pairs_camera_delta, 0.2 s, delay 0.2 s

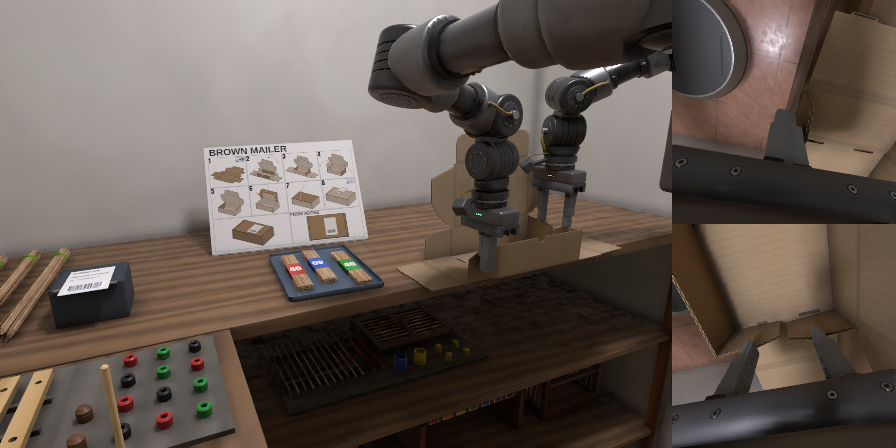R 525 -13 1034, 3 96 27, -38 -24 89, 61. L 300 81 854, 5 96 26, -38 -22 90, 0. Base. Camera 362, -4 -96 -26

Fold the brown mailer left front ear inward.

R: position x=+2 y=+13 z=+3 rotation rx=-0.3 ry=+0.1 rz=-0.4 grip=+2 | L: position x=-8 y=-12 z=+54 rotation rx=+0.0 ry=-0.1 rz=+0.6 | base forward=+0 left=+0 turn_left=+0.0
